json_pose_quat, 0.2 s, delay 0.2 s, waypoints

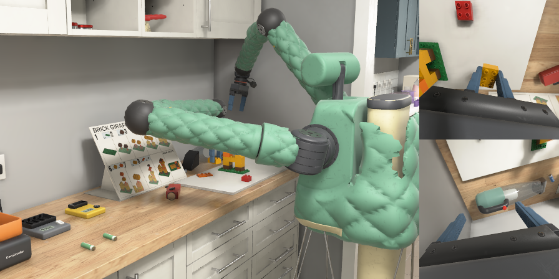R 732 -466 259, 11 13 -98, -1 99 13, 110. L 571 -9 104, 0 0 -100, 22 98 0, 30. Camera -545 1833 576, 52 -84 -18, -85 -53 0
{"right": {"position": [0.732, -0.466, 0.259], "rotation": [0.056, 0.000, 0.996, 0.067], "gripper": 0.110}, "left": {"position": [0.571, -0.009, 0.104], "rotation": [0.002, 0.108, 0.994, 0.001], "gripper": 0.030}}

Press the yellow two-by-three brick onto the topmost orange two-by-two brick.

{"right": {"rotation": [0.057, -0.001, 0.996, 0.066]}, "left": {"position": [0.583, -0.054, 0.128], "rotation": [0.001, 0.082, 0.997, 0.001], "gripper": 0.023}}
